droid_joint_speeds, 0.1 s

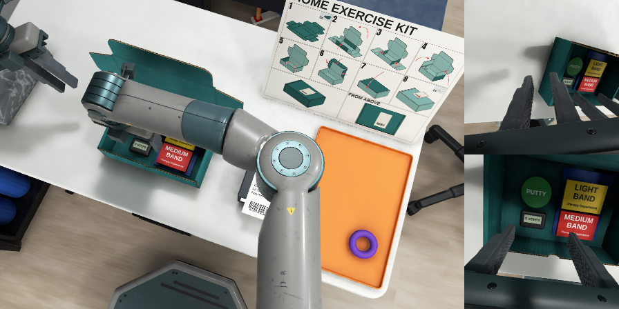R joints 84 -10 -95 79 -96 85 -90, 521 208 846, 1 0 -100, 0 -100 0, 83. L joints 76 68 -78 94 107 -79 48, 578 403 901, 0 -42 -91, 42 -82 38, 26. Torso joints 672. Base. Camera 317 -93 1767, 25 9 -96, 33 -94 0

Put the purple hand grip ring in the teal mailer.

[0.02, 0.55, -0.03, 0.64, -0.03, -0.02, 0.09, 0.35, 0.00, 0.01, 0.00, 0.00, 0.00, 0.00, -0.01, 0.79, 0.000, 0.000, 0.000, 0.00]
